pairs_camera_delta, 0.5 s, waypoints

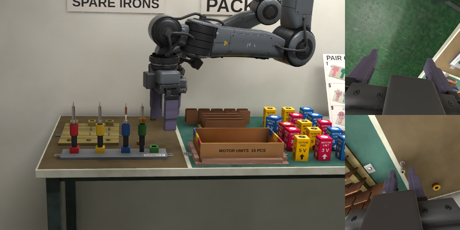R 1 -15 1765, -3 96 27, -99 -6 11, 24. L -23 10 1159, -3 96 27, -33 -26 91, 94. Base. Camera 528, 3 -96 -27

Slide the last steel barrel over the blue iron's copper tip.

R: position x=-1 y=+31 z=+9 rotation rx=+0.0 ry=+0.1 rz=+0.0 | L: position x=+0 y=+0 z=+0
